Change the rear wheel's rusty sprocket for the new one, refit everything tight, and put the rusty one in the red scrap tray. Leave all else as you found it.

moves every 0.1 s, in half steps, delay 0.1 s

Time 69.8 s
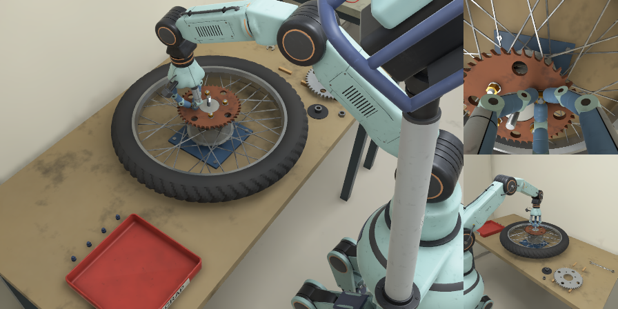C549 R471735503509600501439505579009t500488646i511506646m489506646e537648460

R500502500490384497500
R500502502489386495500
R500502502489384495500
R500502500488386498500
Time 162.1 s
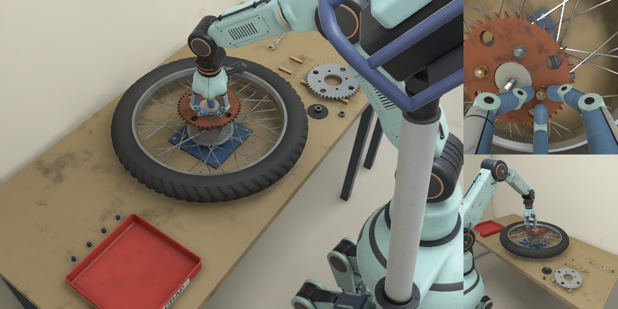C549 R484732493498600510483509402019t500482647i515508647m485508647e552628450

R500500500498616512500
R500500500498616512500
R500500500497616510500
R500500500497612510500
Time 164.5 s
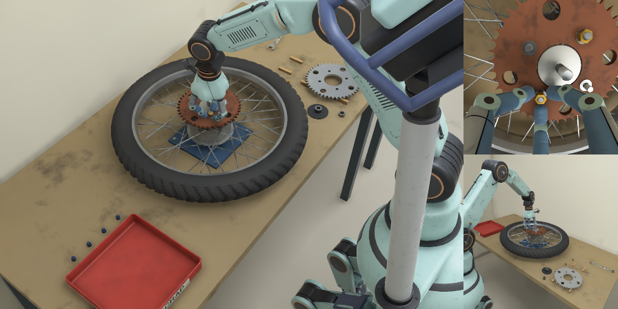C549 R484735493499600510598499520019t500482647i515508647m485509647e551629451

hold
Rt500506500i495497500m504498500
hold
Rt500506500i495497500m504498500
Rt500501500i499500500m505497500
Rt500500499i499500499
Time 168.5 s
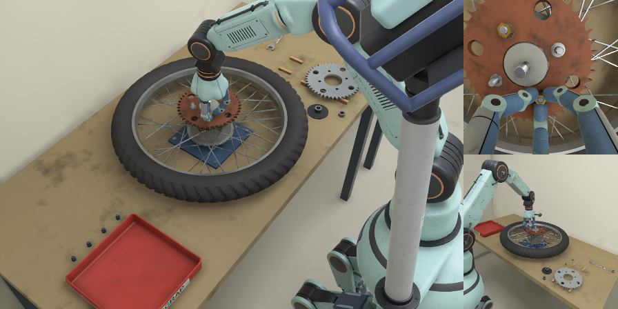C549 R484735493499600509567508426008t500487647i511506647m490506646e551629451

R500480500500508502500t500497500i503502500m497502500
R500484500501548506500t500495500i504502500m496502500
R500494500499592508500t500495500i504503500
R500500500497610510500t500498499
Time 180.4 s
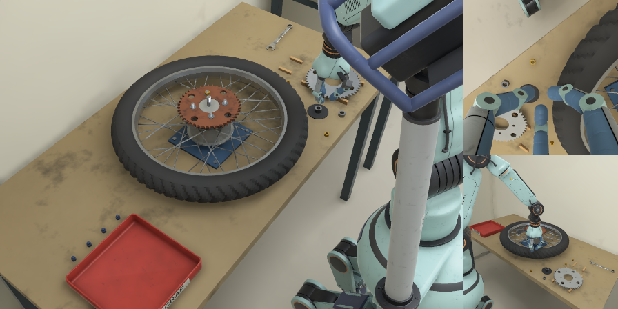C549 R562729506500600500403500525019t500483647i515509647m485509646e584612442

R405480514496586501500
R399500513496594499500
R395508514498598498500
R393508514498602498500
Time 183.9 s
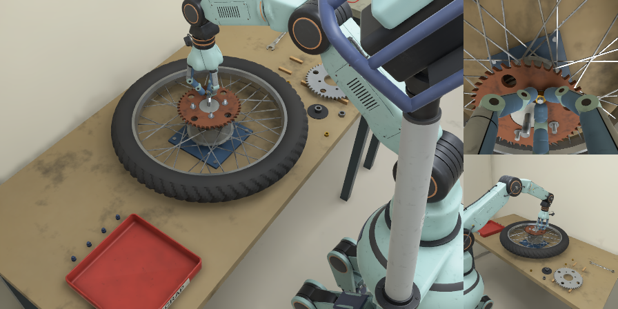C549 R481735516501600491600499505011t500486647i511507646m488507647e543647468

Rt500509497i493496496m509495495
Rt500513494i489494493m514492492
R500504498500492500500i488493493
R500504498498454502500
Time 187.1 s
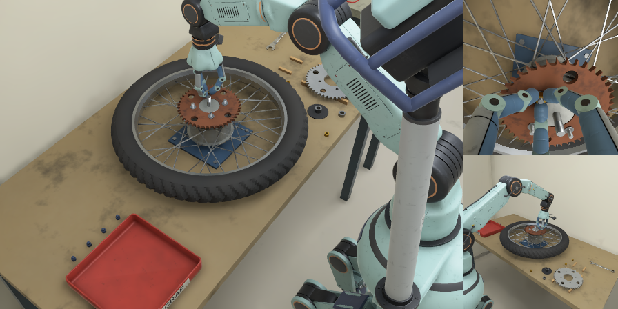C549 R481735516501600491559492420008t500488646i510506646m489506646e543648468

R500504500500500500500
hold
Rt500507497i491494495m509493495
R500502500t500502499i497498498m503498498
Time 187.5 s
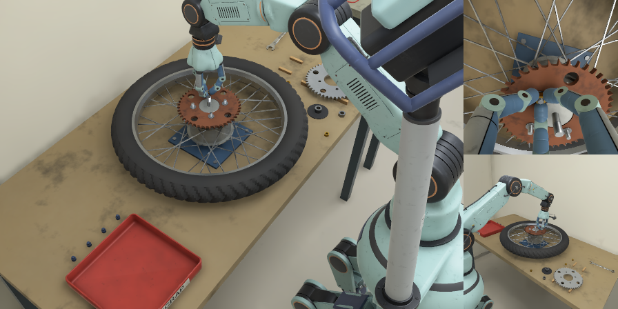C549 R481735516501600491561492421008t500488646i510506646m489506646e543647468

R500500500t500499500i501501500m499501500
R500492500t500497500i503502500m497502500
R500482500500510498500t500497500
R500484500499550496500
R500494498501592492500t500498500i502501500
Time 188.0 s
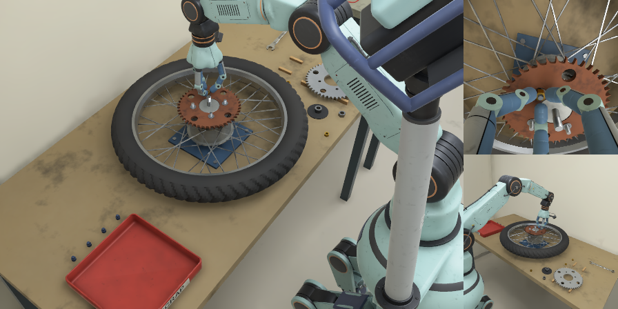C549 R481733516502600491555491417014t500485646i513508646m487508646e544647468

R500500500503610490500m499500500
R500500500503614490500t500498500m499500500
R500500500501616490500i501500501
R500500500501614492500i501500501
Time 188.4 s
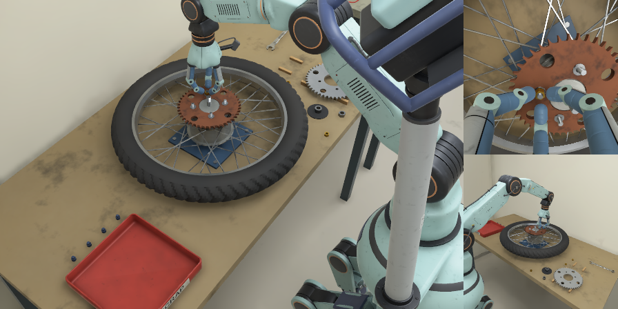C549 R481733516502600491475491404017t500483646i514509646m486508646e544647468

R500500500503614490500
R500500500503616490500m499500500
R500500500503616490500
R500500500501614490500
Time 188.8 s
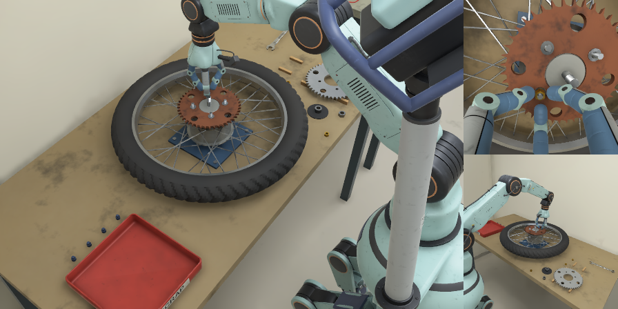C549 R481733516502600491409498458019t500482646i515509647m485508646e544647468

R500500500501612492500
R500500500503614492500
R500500500503614490500
R500500500501616490500
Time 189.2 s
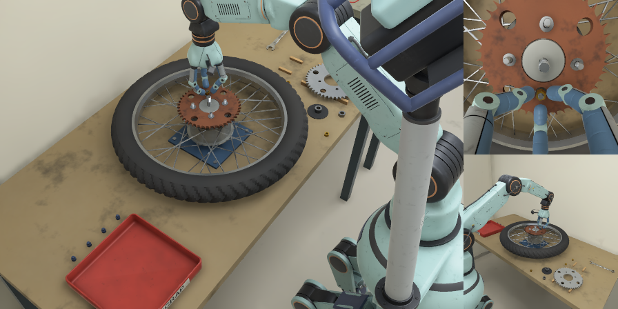C549 R481733516501600491409505541019t500482646i515509647m485508646e544646468

R500500500501614490500
R500500500503614490500
R500500500503614492500
R500500500503616492500
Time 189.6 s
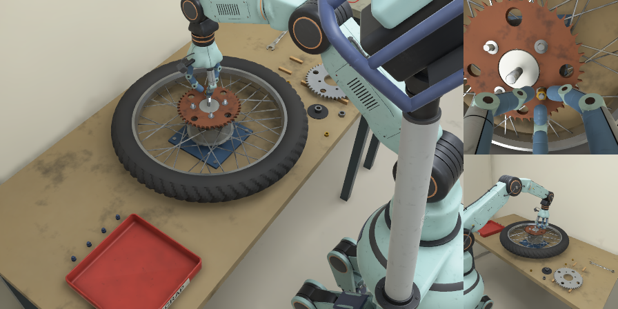C549 R481733516502600491473509596019t500482646i515509647m485508646e544647468

R500500500501614490500
R500500500501612490500
R500500500503616490500
R500500500503616492500
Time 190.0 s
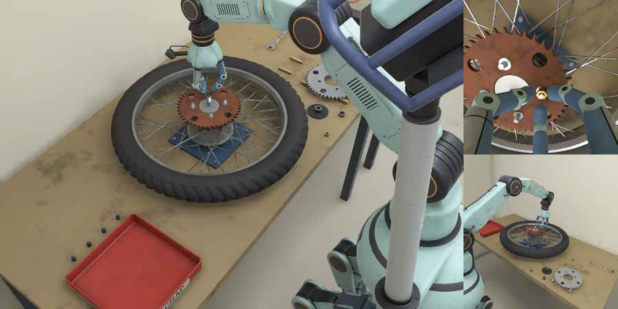C549 R481733516502600490557507582019t500482646i515509647m485508646e544647468

R500500500503614492500
R500502500501604490500
R500508500501566494500
R500516500
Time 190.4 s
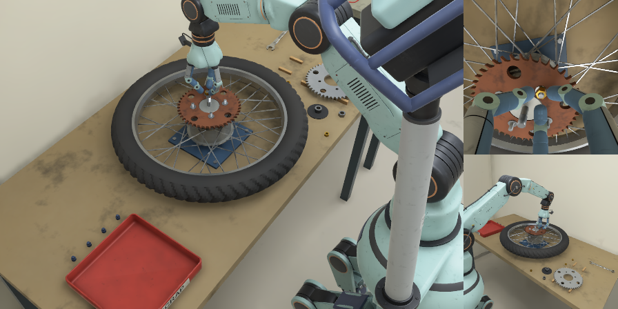C549 R481733516502600490599500517019t500482646i515509647m485508646e544647468

R500514500
R500510500
hold
hold
hold
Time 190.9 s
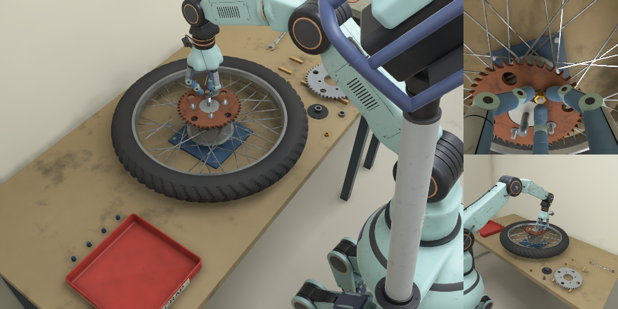C549 R481735516501600491599500513019t500482646i514509646m485508646e543647468

Rt500504500i497498500m504498500
hold
Ri497498500m504498500
Rt500504500i497498500m504498500
Rt500499500i501500500m504498500
Rt500501500i499499500m502499499
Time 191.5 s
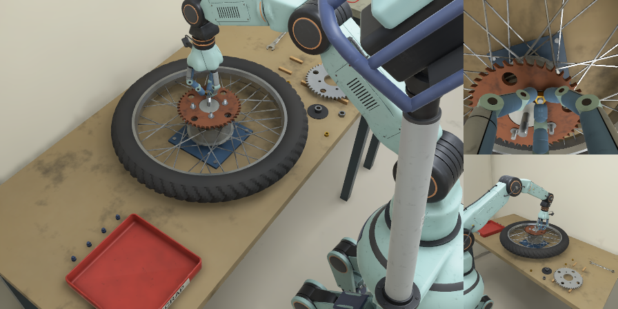C549 R481735516501600491599500513011t500486647i511507646m489506647e543647468

Rt500504498i495497497m506497496
Rt500507496i491495495m509495494
R500502500498474502500t500507497
R500502500499428506500t500506497i492495496
R500502500499398508500
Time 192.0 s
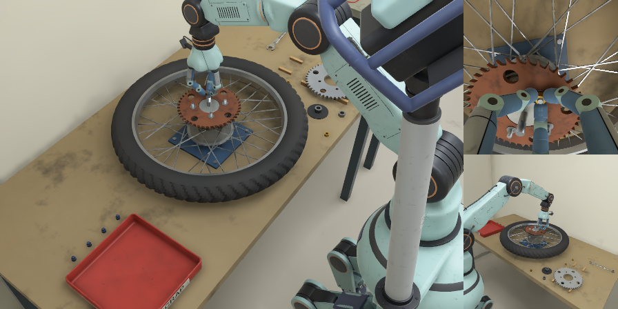C549 R481736516501600491596501528009t500487646i510506645m489506646e543647468

R500500500497386508500
R500500500497386508500
R500502500497386510500
R500502500497386510500
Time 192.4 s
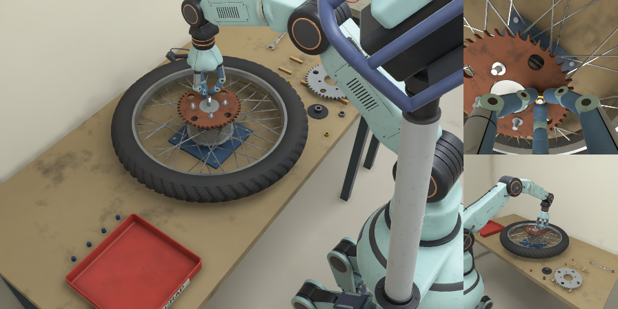C549 R481736516502600491542508590009t500487646i510506645m490506646e543648468

R500500500497386510500
R500500498497386510500
R500502498497386510500
R500502500499386510500
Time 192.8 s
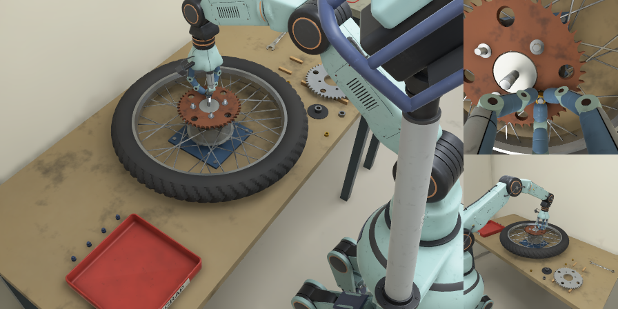C549 R481736516501600491458509590009t500487646i510507646m490505646e543647468

R500502500499386508500
R500500498497384508500
R500500500497384508500
R502502500497386510500
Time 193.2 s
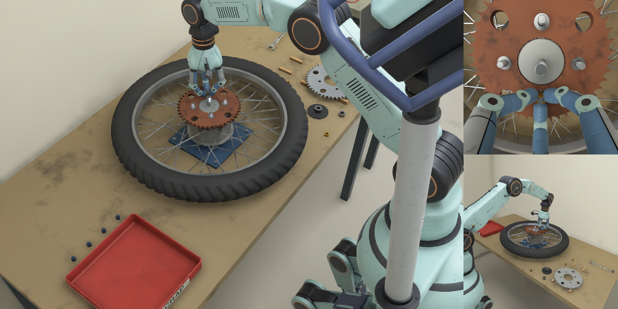C549 R481736516502600491404504526009t500487646i510506646m490506645e543648468

R502500500497384510500i493494495m508497496
R502500500499384510500
R500502500499384510500
R500500500497386508500
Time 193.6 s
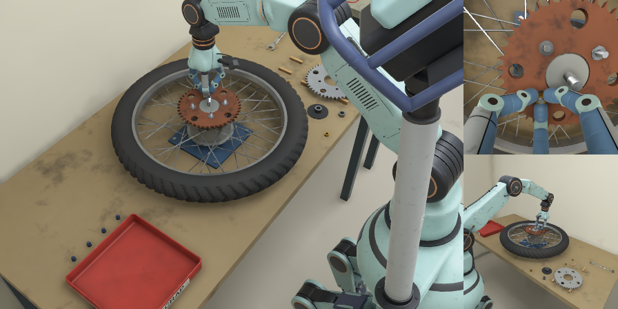C549 R481736516501600491418496443009t500488645i510507645m490506646e543647468

R502500500497386508500
R502502500499386510500
R502502500499384510500
R500500500497386510500
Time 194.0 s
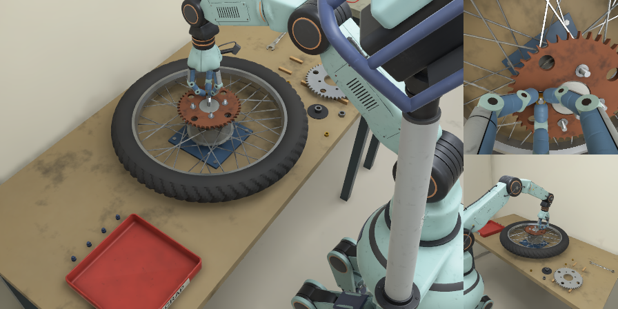C549 R481736516501600491491491401009t500488645i510506645m489506646e543647468

R500500500497386510500
R500500500499412508500
R500500500501458504500
R500500500500490500500
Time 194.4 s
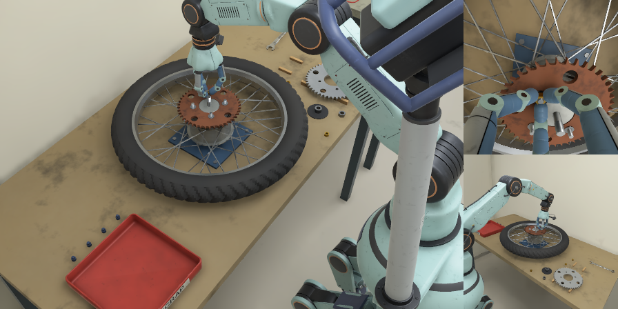C549 R481736516501600491559492420009t500488645i511506645m489506646e543647468

hold
R500502500500500500500
R502500500t500502499i496497498m504498498
Rt500499500i499500500m500499500
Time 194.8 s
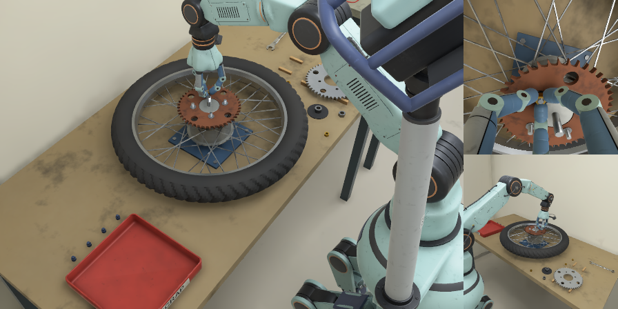C549 R481736516501600491560492421009t500488645i511506645m489506646e543647468

R500494500t500498500i502501500m498501500
R500484500i502501500
R500482500500526498500
R500490500501572494500t500499500m499501500
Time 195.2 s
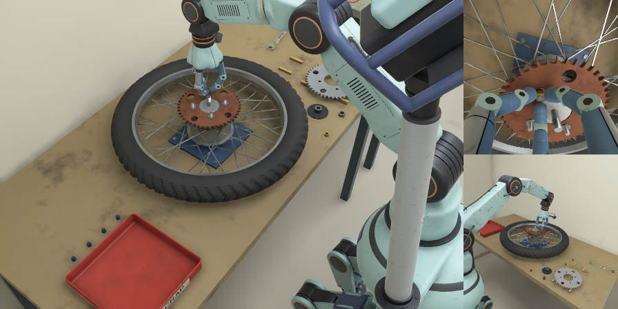C549 R481733516501600491558492419013t500485645i512507645m488507646e544647468

R500498500501604492500t500498501i502501501m498501501
R500500500501612490500m498501501
R500500500501614490500t500498501i502501501m498501501
R500500500503614490500
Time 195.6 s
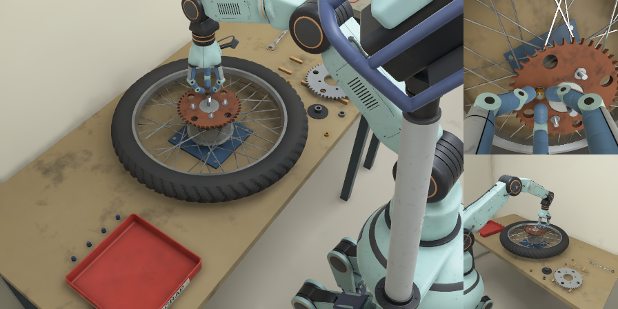C549 R481733516501600490485491402016t500484646i514508646m486508646e544647468

R500500500503614490500
R500500500503614490500i501501500
R500500500501614490500
R500500500501616490500
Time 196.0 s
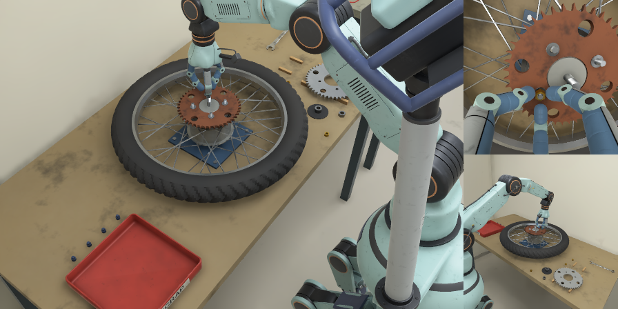C549 R481733516502600491415497447018t500483647i515508646m485508647e544647468

R500500500503616490500
R500500500503614492500
R500500500503614492500
R500500500501614490500
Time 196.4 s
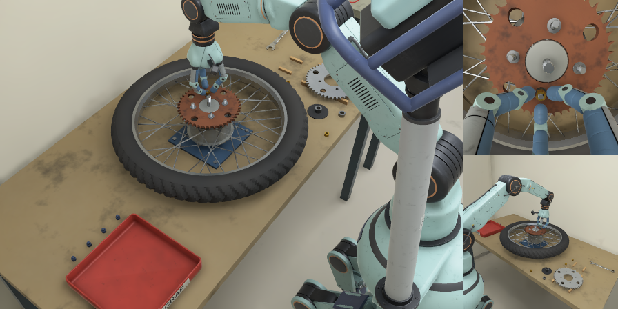C549 R481733516501600491405504531019t500483647i515509646m485508647e544646468

R500500500501616490500
R500500500503616490500
R500500500503614490500
R500500500501614492500
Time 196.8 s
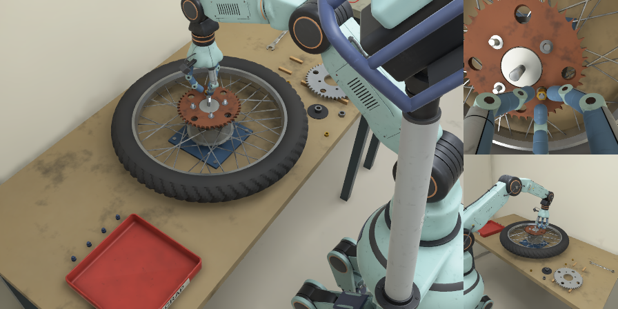C549 R481733516502600491463509592019t500483647i515509646m485508647e544647468

R500500500503616492500
R500500500503614490500
R500500500501614490500
R500500500501616492500
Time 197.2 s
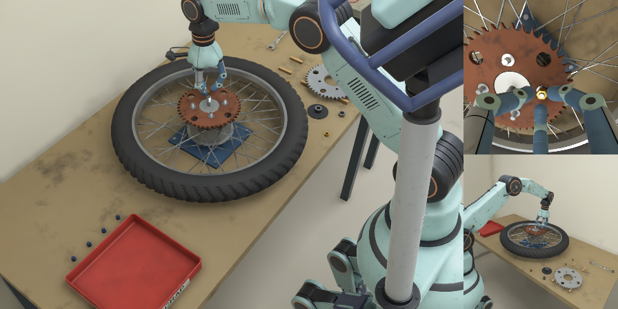C549 R481733516502600491547507588019t500483647i515509646m485508647e544647468

R500500500503614490500
R500500500503614490500
R500504500503588492500
R500512500501542496500
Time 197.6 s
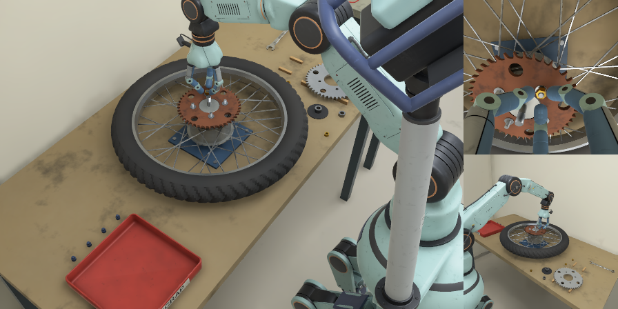C549 R481733516502600491597501523019t500483647i515509646m485508647e544647468

R500516500
R500512500
R500508500
hold
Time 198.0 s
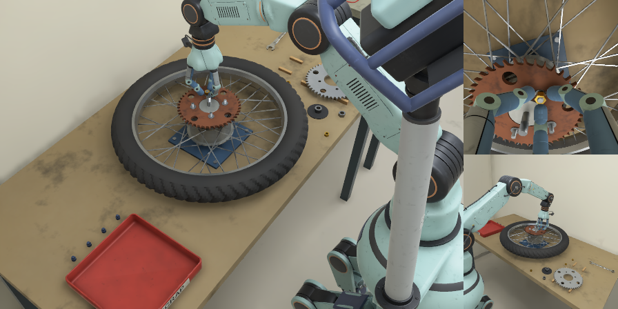C549 R481735516502600491599499513018t500483647i515509646m485508647e543647468

hold
Rt500505500i497498501m505498500
hold
Rt500505500m505497500
Rt500500499i496497500m505497500
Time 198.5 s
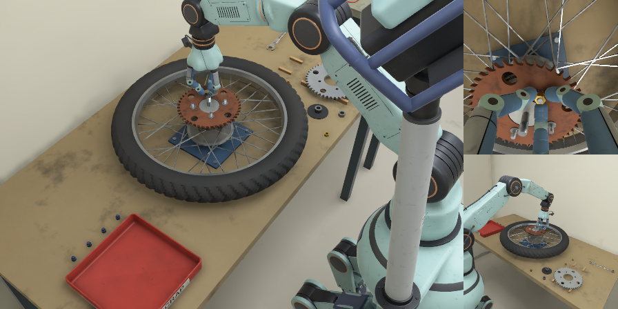C549 R481735516502600491599499513012t500486647i512507646m489507647e543647468

Rt500500499i496497500m501499499
Rt500503499i499499499m503498498
Rt500507498i495498497m507496496
Rt500510496i492496495m511494494
R500502500498492502500i491495495m511493494
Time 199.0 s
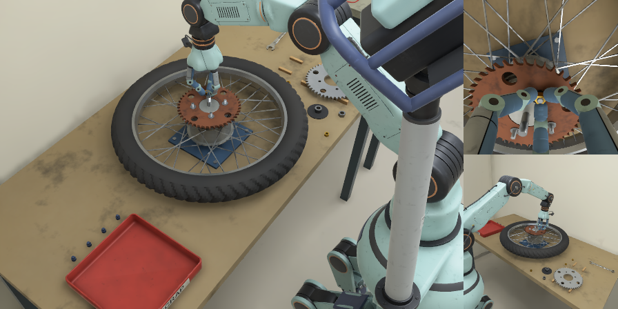C549 R481735516502600491599499513009t500487647i511507646m490506647e543647468

R500502500499452504500
R500502500499410508500
R500502500497390510500
R500500500497384510500
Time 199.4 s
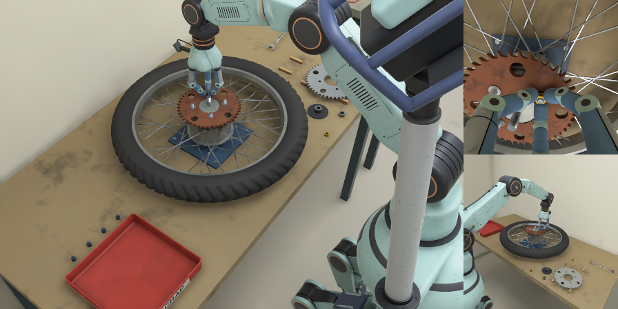C549 R481735516501600491583504555008t500488646i510507646m490506647e543647468

R500500500499384508500
R500502500499386508500
R500502500497386510500
R500502500497384510500
